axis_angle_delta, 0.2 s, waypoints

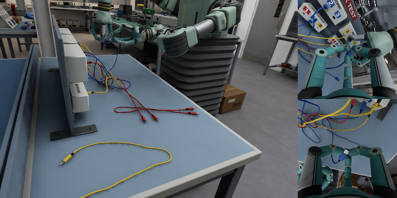R 599 -68 184, 9 -2 -100, -15 -99 1, 11, tips 0 -18 132, 9 6 131, -9 7 131. L 539 -11 216, 99 -14 -10, 10 -1 100, 26, tips 0 21 147, 18 -11 146, -18 -10 146. Base. Camera 828 945 384, -42 -79 -46, -90 43 8

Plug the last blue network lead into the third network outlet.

right position: 0.1 0.1 0.0; rotation: 0.27 -0.34 0.90 0.7; gripper: 0.0; thumb: 0.0 1.0 -0.5; index: -0.1 -0.6 -0.3; middle: 0.0 -1.0 -0.3
left position: -0.6 -1.6 0.1; rotation: 0.01 0.51 0.86 0.7; gripper: 2.7; thumb: 0.0 0.0 0.0; index: 0.0 0.0 0.0; middle: 0.0 -0.1 0.0
base: 0.0 -0.1 0.0
